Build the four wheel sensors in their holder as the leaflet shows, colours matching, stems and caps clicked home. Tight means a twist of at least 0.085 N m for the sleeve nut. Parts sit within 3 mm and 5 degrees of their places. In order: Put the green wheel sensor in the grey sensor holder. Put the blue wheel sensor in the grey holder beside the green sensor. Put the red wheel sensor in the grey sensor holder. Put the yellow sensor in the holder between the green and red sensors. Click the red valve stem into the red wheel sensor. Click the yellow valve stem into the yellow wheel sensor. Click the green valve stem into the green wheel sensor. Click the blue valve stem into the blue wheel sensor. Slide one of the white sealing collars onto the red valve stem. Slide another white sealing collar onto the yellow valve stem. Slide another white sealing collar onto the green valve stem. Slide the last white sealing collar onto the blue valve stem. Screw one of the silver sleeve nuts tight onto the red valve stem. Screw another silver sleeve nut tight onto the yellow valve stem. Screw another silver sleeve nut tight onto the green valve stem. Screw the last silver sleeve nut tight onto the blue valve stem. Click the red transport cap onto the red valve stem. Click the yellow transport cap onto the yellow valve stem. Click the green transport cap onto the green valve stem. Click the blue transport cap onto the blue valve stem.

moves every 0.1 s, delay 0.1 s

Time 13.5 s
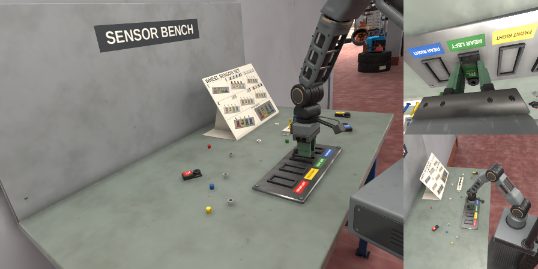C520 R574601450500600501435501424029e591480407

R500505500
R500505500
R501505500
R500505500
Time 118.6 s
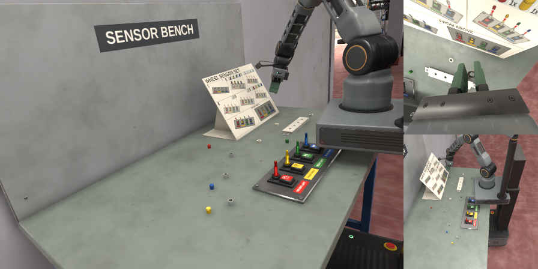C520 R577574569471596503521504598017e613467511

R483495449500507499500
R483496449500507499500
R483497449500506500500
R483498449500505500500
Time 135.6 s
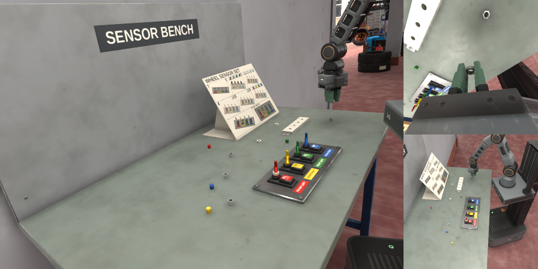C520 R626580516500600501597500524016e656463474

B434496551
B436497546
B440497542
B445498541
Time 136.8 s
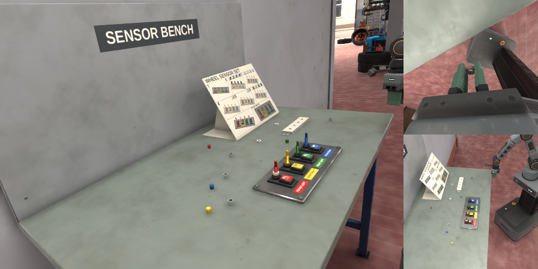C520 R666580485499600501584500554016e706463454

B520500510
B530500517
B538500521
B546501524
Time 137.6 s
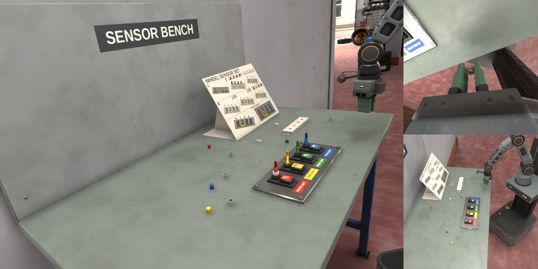C520 R630580475499600501579500561016e674463447

B567502529
B567502530
B565502529
B563502528
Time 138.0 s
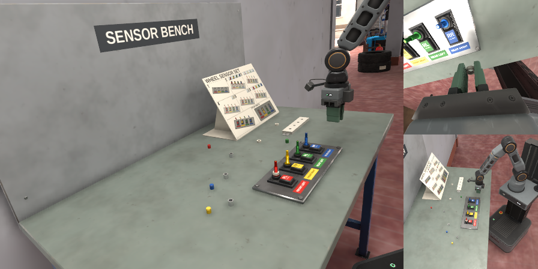C520 R601580463499600501574500567016e643463438

B558502525
B552502522
B545501518
B538501514
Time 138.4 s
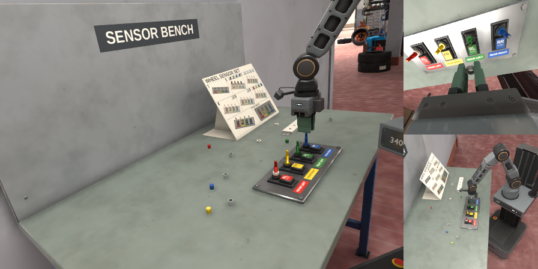C520 R572580448500600501568500573016e617463427

R501500501 B529501511
B520501508
B510501503
hold
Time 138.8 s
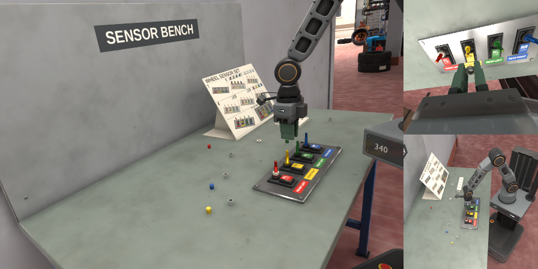C520 R556580439499600501565500576016e604463421

hold
hold
hold
R500502500 B500500500
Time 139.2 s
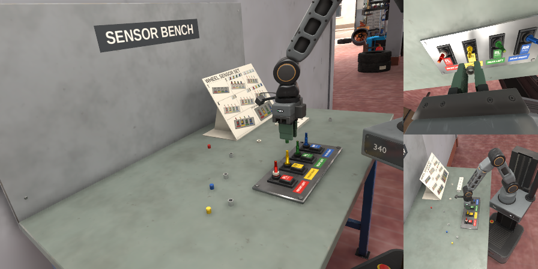C520 R555580438499600501565500576016e604463420

R499506501
R498513502
R499518502
R499515501
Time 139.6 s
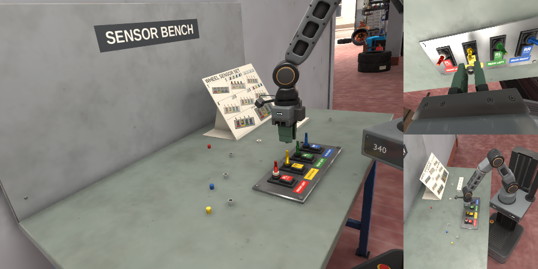C520 R555583439500600501565500576016e601464422

R500510500
R500505500
hold
hold
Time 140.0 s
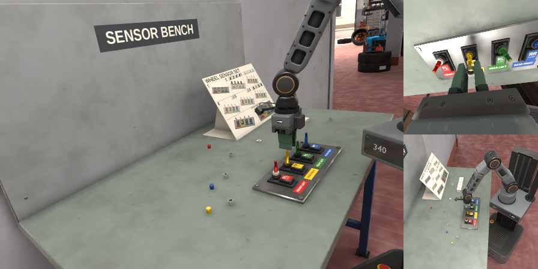C520 R555588439499600501565500576016e597467423

hold
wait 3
R500500499499500500500
R499501498
R499502499
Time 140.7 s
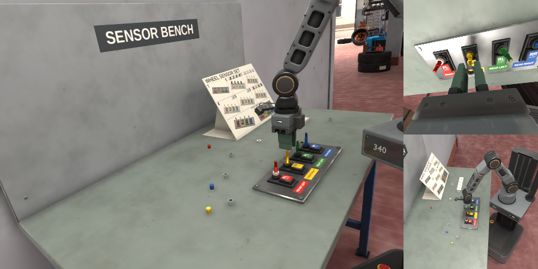C520 R555588439499600500565500576016e598467423

R499504499500501500500
R500505500
R500505500
R500505500
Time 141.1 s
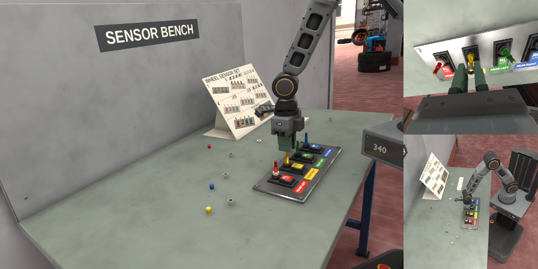C520 R554590439499600500565500576016e596468423

R500505500
R500505500
R500505500
R500505500
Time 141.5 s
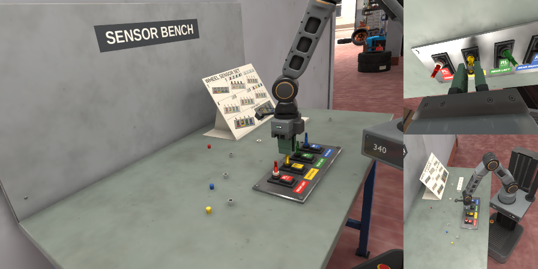C520 R554592439499600500565500576016e595469424

R500505500
R500505500
R500505500
R500505500
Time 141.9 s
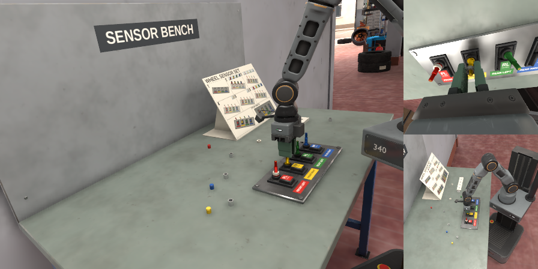C520 R554594439499600500565500576016e593470425

R500505500
R500505500
R500505500
R500506500
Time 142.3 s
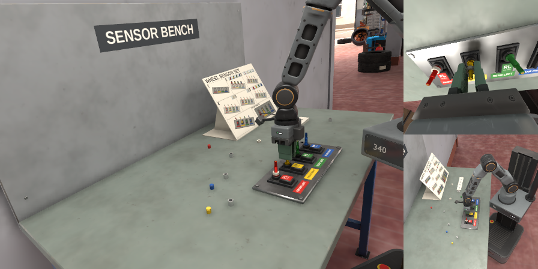C520 R554596439499600500565500576016e591472425

R500505500
R500505500
R500505500
R500505500
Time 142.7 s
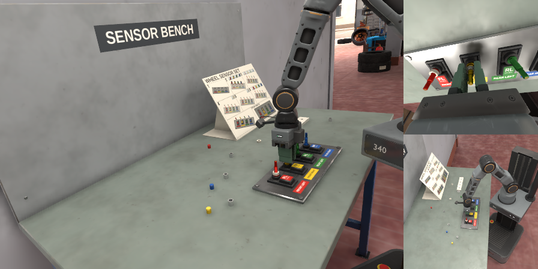C520 R554599439499600500565500576016e590473426

R500505500
R500505500
R500505500
R500500500
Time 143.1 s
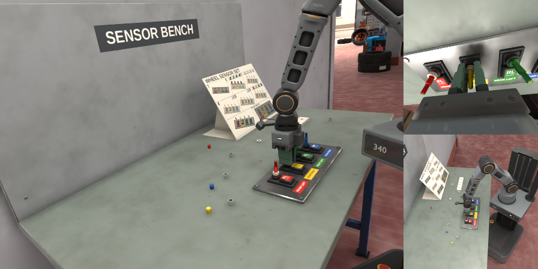C520 R554601439499600500565501576016e588474426

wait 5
R500500500500500500510
hold
hold
hold
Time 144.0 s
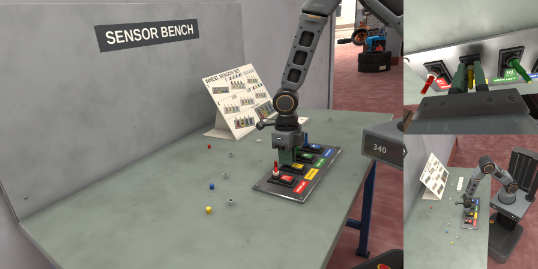C520 R554601439499600500565500576016e588474426

hold
hold
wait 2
R500497500
R500491500500500500505
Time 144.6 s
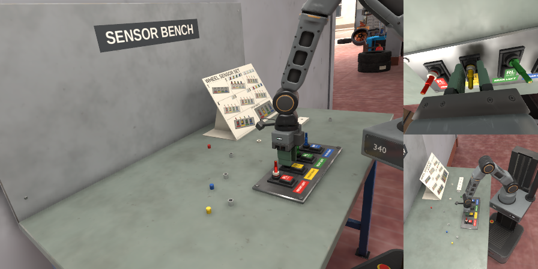C520 R554601439499600500565500576026e588474426

R500478500
R500466503
R502465512
R504472523
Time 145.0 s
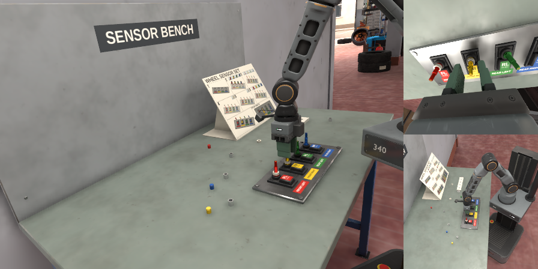C520 R554591439499600500565501576031e595469424

R505484537
R507494548
R508499553
R508500554
